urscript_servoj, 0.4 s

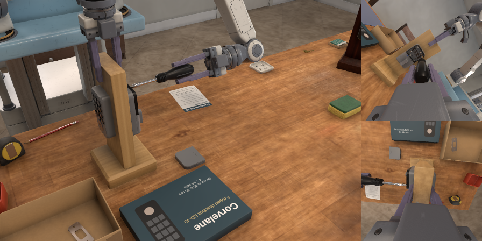R joints -24 30 87 0 62 24, 708 10 285, 0 0 -100, 1 -100 0, 35. L joints 32 67 84 61 105 -92, 693 202 225, 0 -100 0, -45 0 89, 33. Torso joints 726. Camera 1365 -194 649, -69 41 -60, 52 86 -1
servoj([-0.4271, 0.5310, 1.5244, 0.0001, 1.0881, 0.4144]) # right
rq_move(143) # right
servoj([0.5637, 1.1650, 1.4739, 1.0674, 1.8270, -1.6033]) # left
rq_move(150) # left
set_torso([0.726])

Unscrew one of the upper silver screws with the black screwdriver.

servoj([-0.4309, 0.5405, 1.5289, 0.0014, 1.0750, 0.4296]) # right
rq_move(175) # right
servoj([0.5665, 1.1620, 1.4807, 1.0627, 1.8286, -2.7591]) # left
rq_move(182) # left
